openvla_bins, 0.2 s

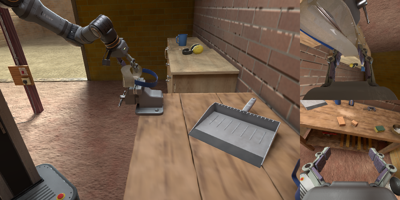R -393 134 199, 86 48 19, 2 34 -94, 106. L -88 -147 843, 40 55 73, -84 -11 54, 45. Camera 435, -4 -89 -46

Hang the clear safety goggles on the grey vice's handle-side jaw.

128 128 128 128 128 128 255 128 128 128 128 127 128 158
